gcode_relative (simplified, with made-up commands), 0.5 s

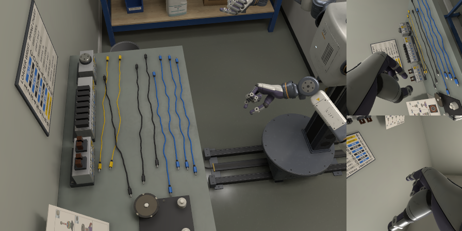R 566 -173 446, 88 -10 47, 20 97 -17, 72, tips 15 -12 123, 15 106 124, 6 43 74, -10 40 66, -21 39 60. L 536 279 287, 73 42 -55, -50 87 -1, 8, tips 15 -30 124, 16 -63 125, 6 -44 75, -10 -40 66, -21 -39 59. Base. Camera 891 988 1322, -5 -57 -82, -99 11 -2

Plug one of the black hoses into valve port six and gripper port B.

T1 G91 G1 X0.7 Y-12.0 Z-88.6 A18.7 B32.6 C-4.4 S71.4
T2 G91 G1 X0.0 Y0.0 Z0.0 A0.0 B0.0 C0.0 S8.1
